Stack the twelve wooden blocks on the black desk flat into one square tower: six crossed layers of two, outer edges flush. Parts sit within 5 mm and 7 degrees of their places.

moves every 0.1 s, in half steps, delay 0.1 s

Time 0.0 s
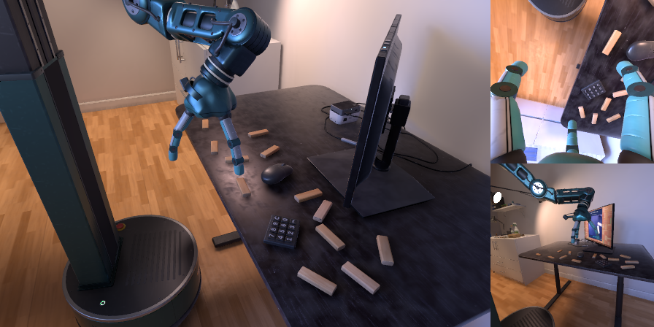C534 R482586391500600500599500516148t500416653i573542653m427542653e448519435

hold
R492500501498494500500t500506500i495497500m505497500
R476500502494484499500t500512500i490494500m510494500
R461502507492476499500t500511500i490494500m510494500
R453500509490472500500t500509500i491495500m509495500
R449500509488468500500t500506500i491495500m509495500
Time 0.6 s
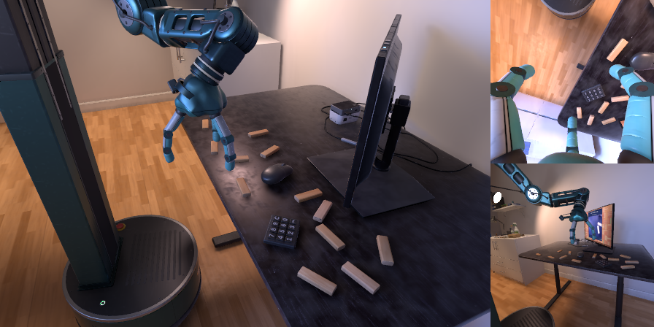C534 R476586392501600496596501529128t500428653i562536653m438536653e443525439

R447500510488466500500t500505500i491495500m509495500
R449500509488468500500t500505500i491495500m509495500
R449502509486468501500t500507500i491495500m509495500
R447502510486468501500t500508500i491495500m509495500
R447500510488468502500t500508500i490494500m510494500
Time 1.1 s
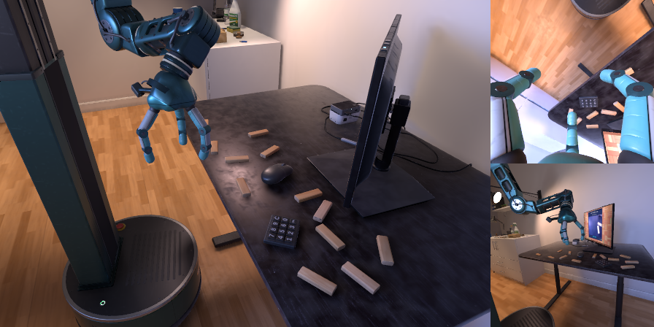C534 R462586394504599484582506557101t500438653i549528653m451528653e425537453

R448500507488468502500t500508500i490494500m510494500
R448502507488466502500t500508500i490494500m510494500
R449502509488466502500t500508500i489494500m511494500
R449500509486468501500t500509500i489494500m511494500
R448500507486468501500t500512500i495497500m505497500
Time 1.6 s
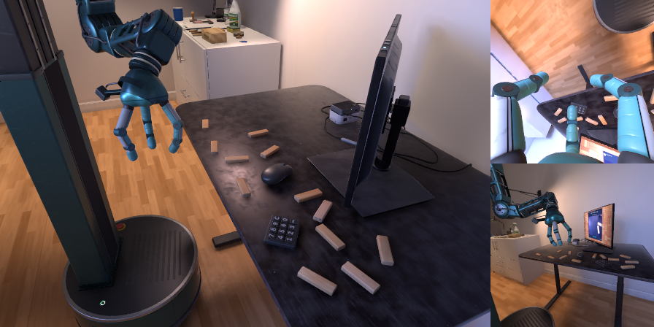C534 R448586396509597476560515579069t500450653i534520653m466520653e407541467

R448500507488468502500t500512500i495497500m505497500
R455500508491472504500t500513500
R467500506490480502500t500502499i494497499m506497499
R480500504494488501500t500505498i491495497m509495497
R492502501498494500500t500502499i499499499m502499499
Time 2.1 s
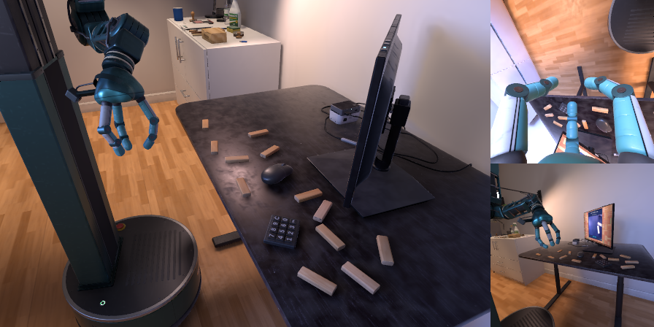C534 R436586398514594469539524589048t500465652i526515652m474515652e394540482

Rt500504501i503501501m497501501
Rt500502501
hold
B500500496
B500500487
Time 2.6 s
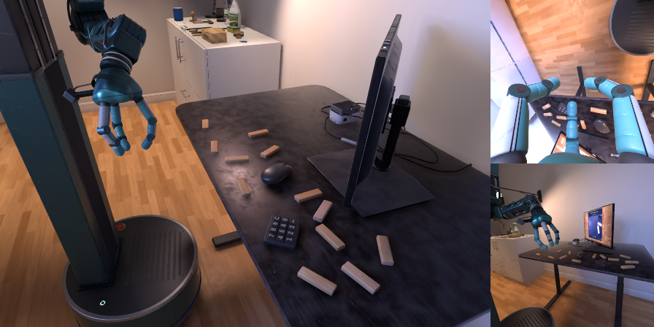C534 R436586398514594469537524590046t500469653i527516653m473516653e393540483

B500500474
B500500461
R498500498 B500500449
B500500440
R498500501500502500500 B500500433
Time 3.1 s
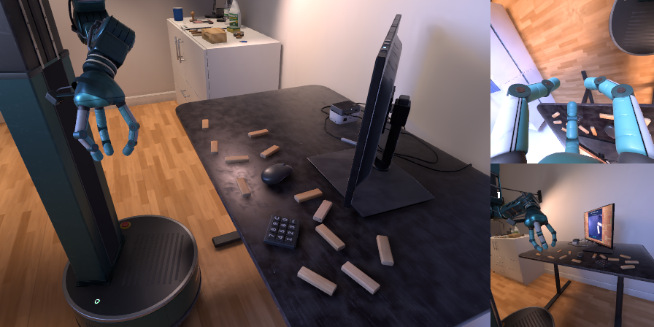C534 R426586391510594467549524584046t500469653i527516653m473516653e395540482

R500500500 B500500428
B500500426
B500500426
B500500427
B500500431
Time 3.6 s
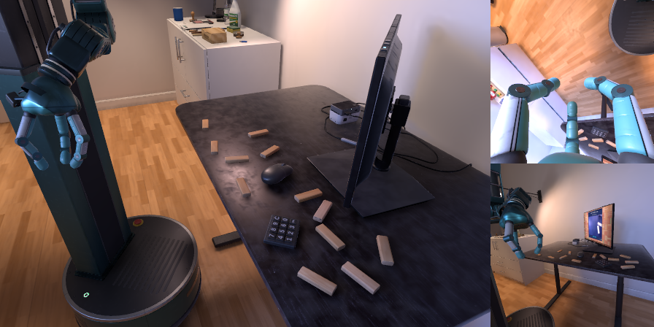C534 R403586383500594466571524567046t500469653i527516653m473516653e398540478

B500500437
B500500446
B500500456
B500500469
B500500482
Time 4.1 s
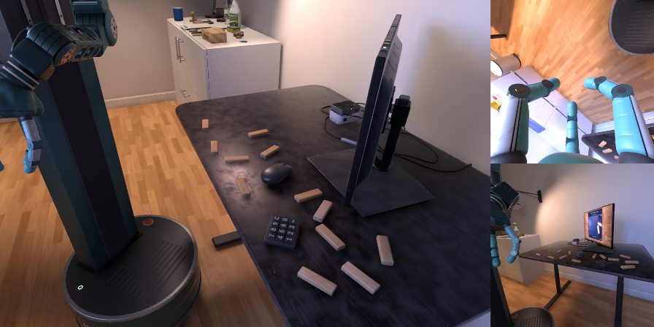C534 R385586380493594467583524551046t500469653i527516653m473516653e400540475

R501498501 B501500493
R503498500500498500500 B508500499
R503500500 B519500501
B531500501
B542500501
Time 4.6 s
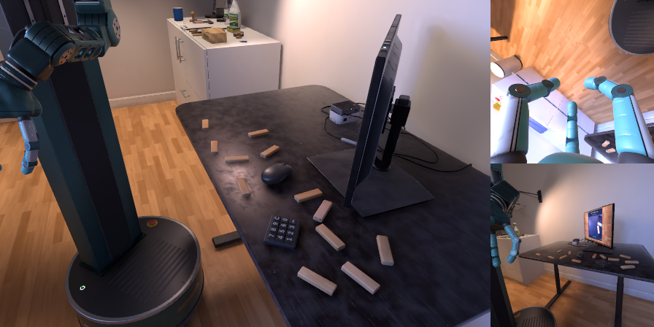C534 R388586378493594466584524549046t500469653i527516653m473516653e404540472

B551500500
B558500500
B562500500
B564500500
B564500499
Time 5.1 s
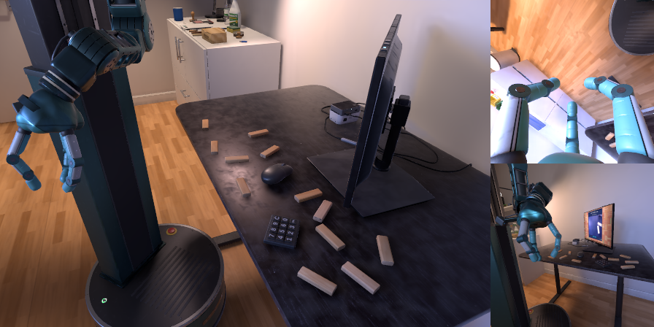C534 R415586364493594467583524550046t500469653i527516653m473516653e429540459

B562500499
B556500499
B549500500
B541500500
B530500500
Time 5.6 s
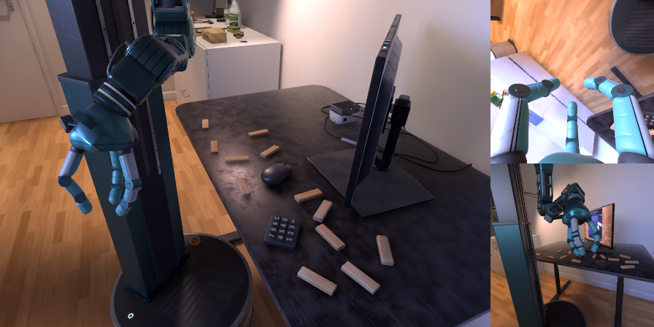C534 R443586349492594467583524549046t500469653i527516653m473516653e457540444

B518500500
hold
hold
B500500500
B501500503
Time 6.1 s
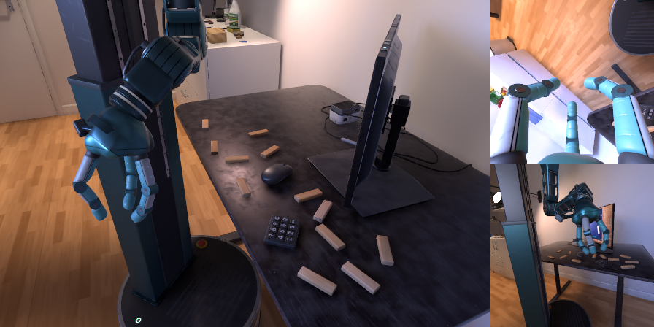C534 R448586347493594467584524549046t500469653i527516653m473516653e465540440

B501500511
B501500522
B502500533
B502500543
B502500552
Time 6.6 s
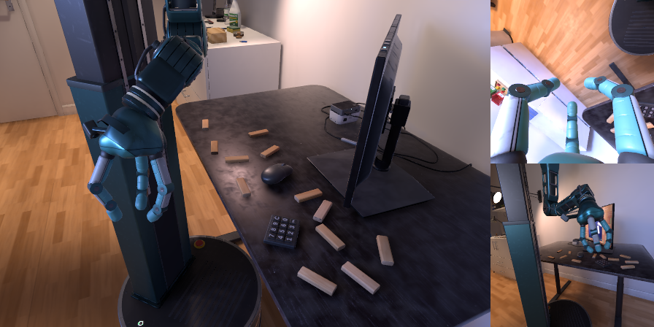C534 R456586346495594466580524556046t500469653i527516653m473516653e465540441

R501500501 B503500560
R503500500 B504500567
B504500572
B504500575
B504500578
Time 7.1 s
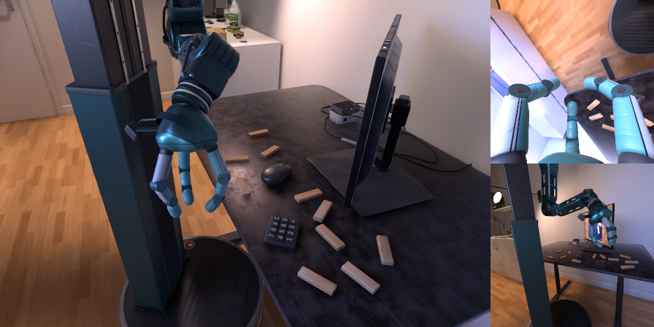C534 R479586350504594466564524573046t500469653i527516653m473516653e465540444

B504500579
B504500579
B504500576
R502500499 B504500573
B503500566
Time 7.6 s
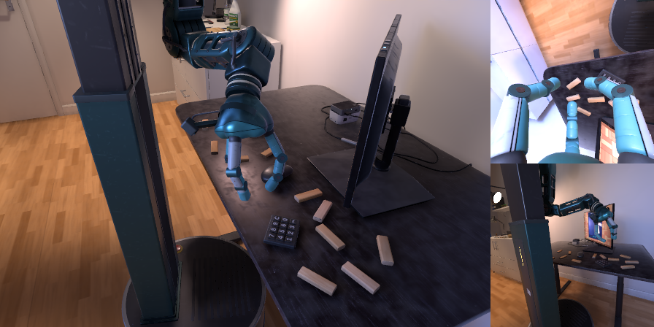C534 R503586362513594469540524589046t500469653i527516653m473516653e463540448

B503500560
R498500500 B503500552
B502500544
B502500533
B501500522
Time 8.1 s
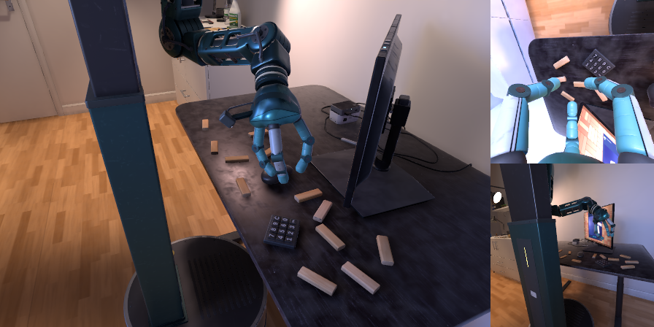C534 R518586374519594472521524595046t500469653i527516653m473516653e461540450

B501500512
R498500498
hold
hold
hold
R522490513502500494500 B500500500
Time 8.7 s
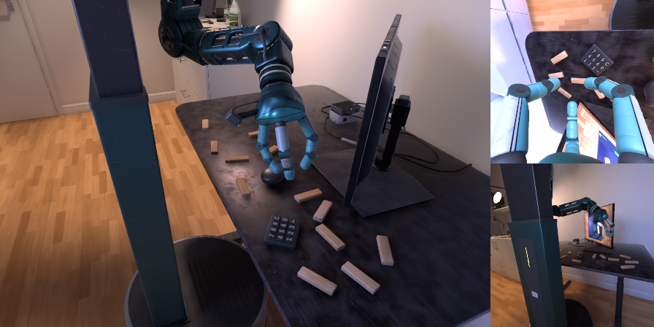C534 R520586376520594473518524595046t500469653i527516653m473516653e461540451

R543478527504500488500
R559472538504500482500
R565468542507500480500
R557472536508500484500
R543480525506500488500
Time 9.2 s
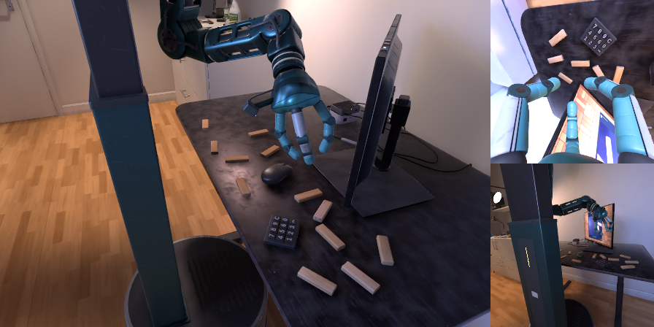C534 R532580384531592476520519596046t500469653i527516653m473516653e461540447

R524490513504500492500
R508496504
hold
hold
R498504500
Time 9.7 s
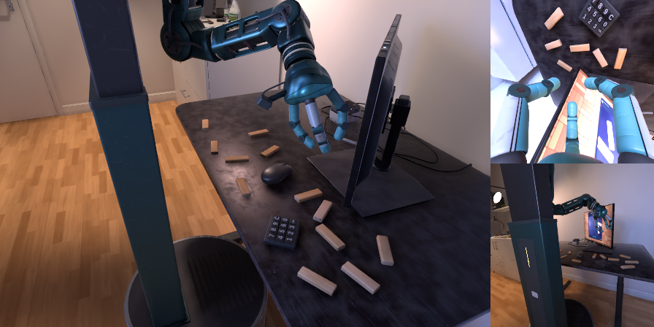C534 R538577387537590478522514597046t500469653i527516653m473516653e463541446

R500514500e500514500
R500528500e502530498
R500540500e502540498
R500550500e500542500
R500552500e500542500
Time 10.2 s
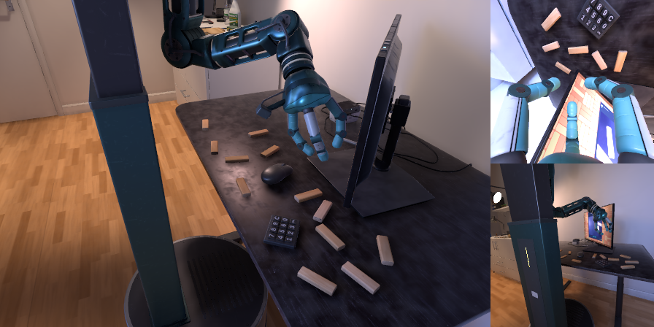C534 R538583387537590479522514597046t500469653i527516653m473516653e463546446

R500546500e500542500
R500540500e500542500
R500542500e500542500
R500540500e500542500
R500540500e500542500
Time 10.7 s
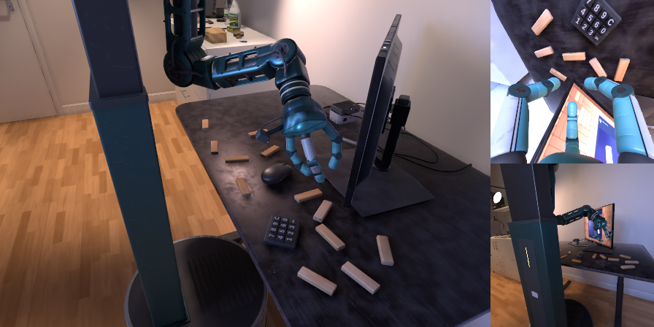C534 R538596387537590479522514597046t500469653i527516653m473516653e463558446

R500540500e502542498
R500538500e502542498
R500526500e504540498
hold
R500502500
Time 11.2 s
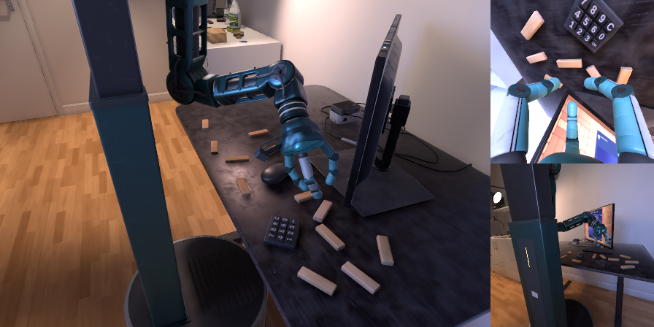C534 R538606387537590479522514597046t500469653i527516653m473516653e463569446

hold
hold
hold
R516498490500500502500
R533496481500498502500
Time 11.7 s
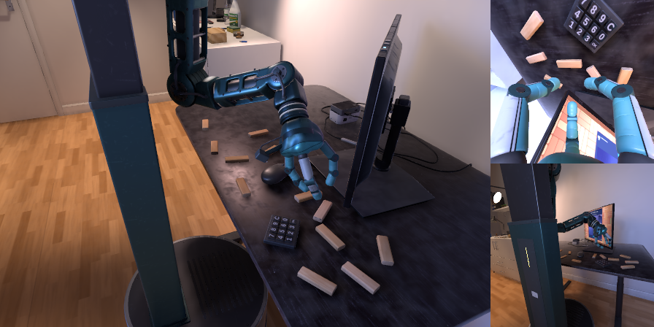C534 R538606387537591479522514597046t500469653i527516653m473516653e463570446

R545498469500496500500
R549500461500494500500
R551500459500494500500
R555500460500492500500
R555500462500492500500m499501500
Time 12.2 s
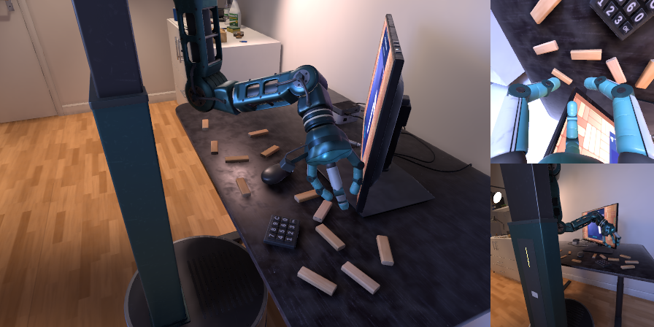C534 R551606378537591481517514598046t500469653i527516653m474515653e475570439

R557500464498492500500
R559498468498492500500
R561498472500492500500m498501500
R561500474500492498500
R563500476500492498500
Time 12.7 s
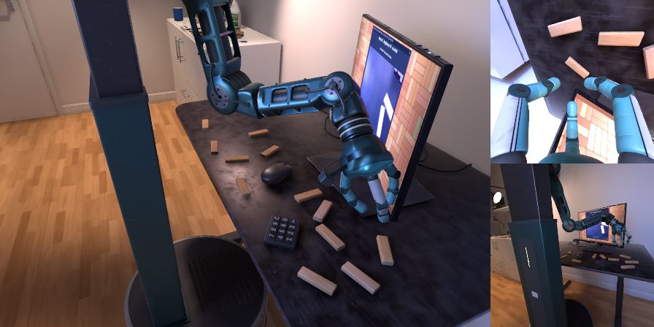C534 R567606369538591483509514599046t500469653i527516653m473515652e490568430

R563500482500492500500
R564500486500492500500
R564500488500492500500m498501500
R560500490500492500500
R550498493498494500500
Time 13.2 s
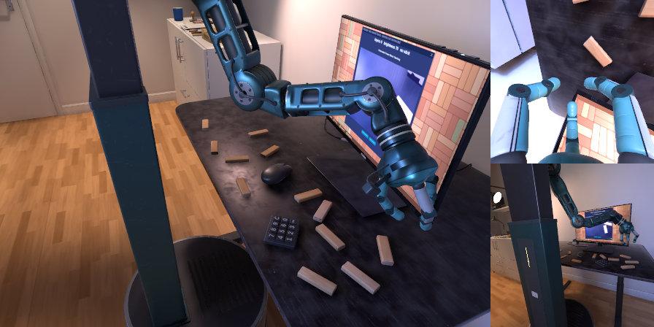C534 R584606364540591487501514599046t500469653i527516653m473516652e504563423

R534498497498496500500
R504500494
R480500491
R478500493m500500501
Rm501499500
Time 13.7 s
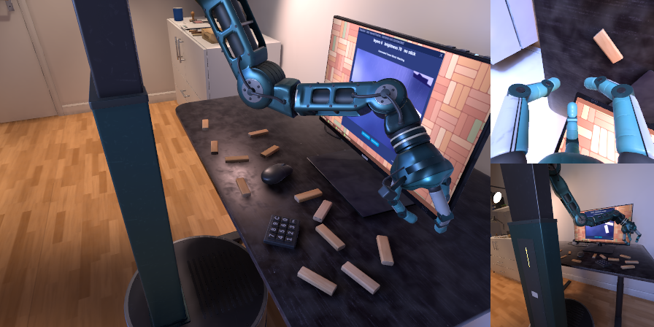C534 R588606362540591487498515599047t500469653i527516653m472516652e508560420

hold
hold
E506499
E525498
E553495
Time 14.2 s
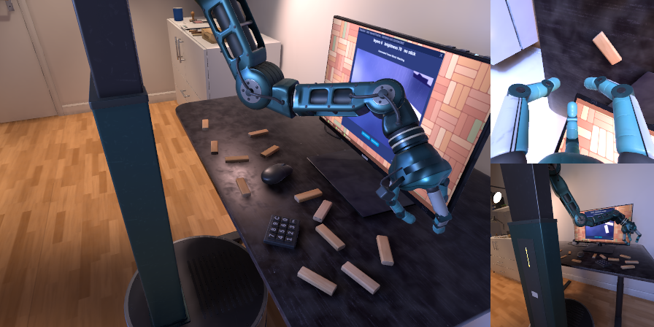C534 R587606362540591487498515599047t500469653i527516653m472516652e507561420

E584492
E613488
E636486
E651485
E657484
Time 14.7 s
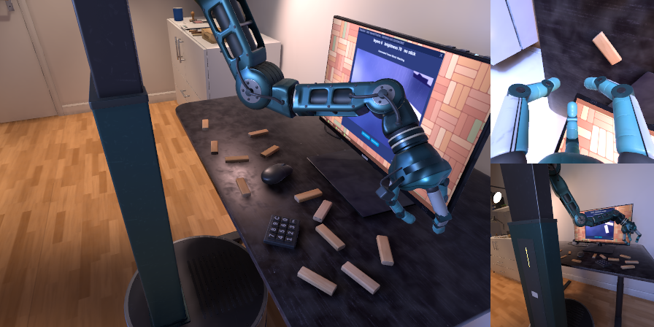C534 R587606362540591487498515599047t500469653i527516653m472516652e507561420

E654484
E642485
E621488
E593491
E560494
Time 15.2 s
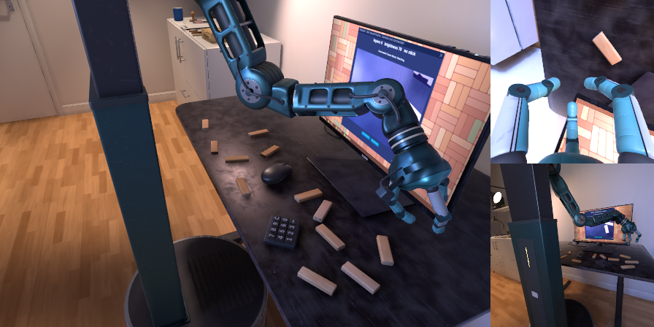C534 R587606362540591487498515599047t500469653i527516653m472516652e507561420

hold
hold
hold
hold
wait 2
R496502498
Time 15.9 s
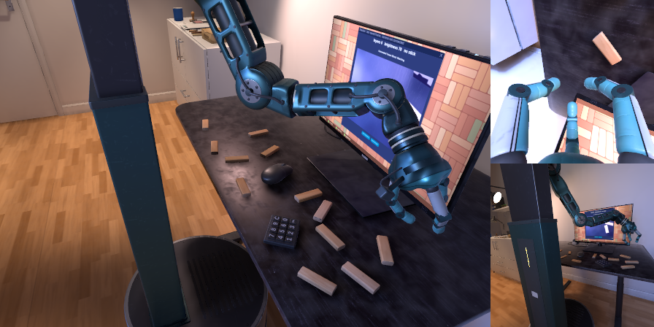C534 R587606362540591487498515599047t500469653i527516653m472516652e507561420

R473508490503498510500
R448516477505496520500
R430524466506494528500
R415528461506492534500
R411528460508492536500
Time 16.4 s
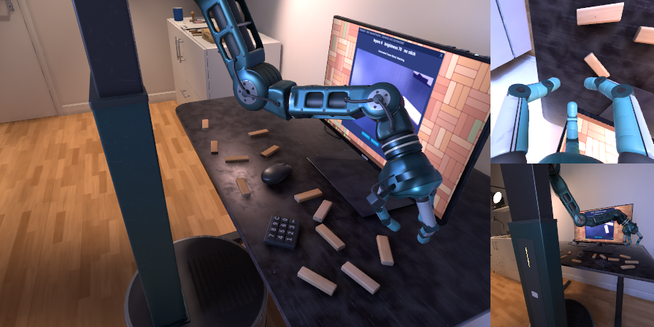C534 R577609358528596491494511599047t500469653i527516653m472516652e506561418

R415528461510494533500
R430524466508494528500
R448518475507496520500
R473508488505498512500
R492502497
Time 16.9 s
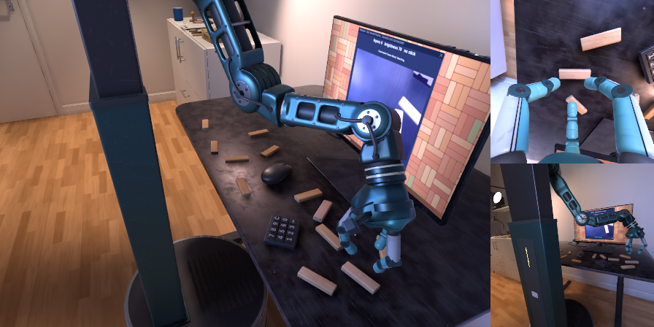C534 R556616349502600500486500599047t500469653i527516653m472516652e504559411

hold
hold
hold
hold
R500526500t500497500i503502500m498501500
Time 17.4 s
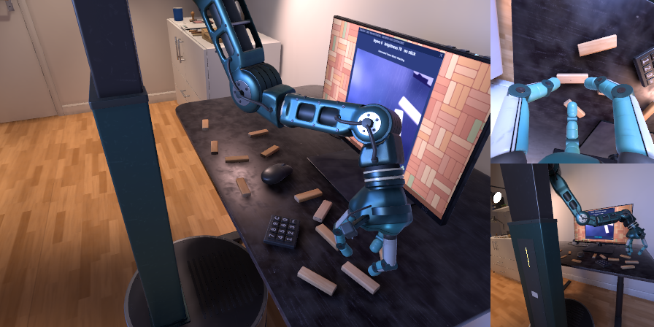C534 R555617348500600500486500599047t500469653i527516653m472516652e504559411

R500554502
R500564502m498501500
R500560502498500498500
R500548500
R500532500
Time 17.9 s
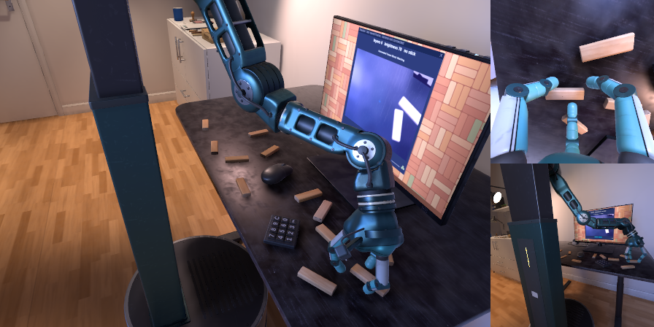C534 R555631348500600500486500599052t500466653i530517653m471517652e505558410

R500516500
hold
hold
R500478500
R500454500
